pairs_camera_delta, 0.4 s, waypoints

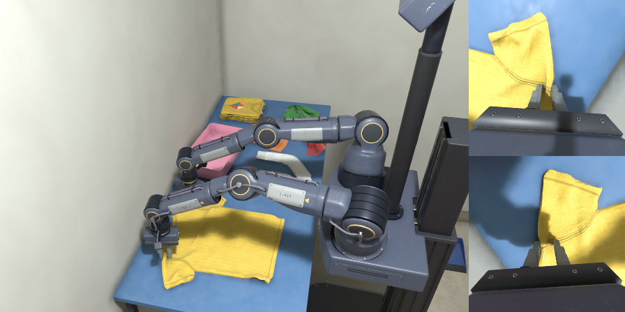R -167 187 1644, 3 79 61, 86 29 -42, 28. L -239 343 1444, 3 80 60, -100 2 3, 19. Base. Camera 1159, -3 -80 -60

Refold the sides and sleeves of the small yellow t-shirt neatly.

R: position x=-1 y=-3 z=-2 rotation rx=+0.0 ry=+0.0 rz=+0.1 | L: position x=+0 y=-3 z=-2 rotation rx=+0.0 ry=+0.0 rz=+0.0 grip=+9 | base forward=+0 left=+0 turn_left=+0.0
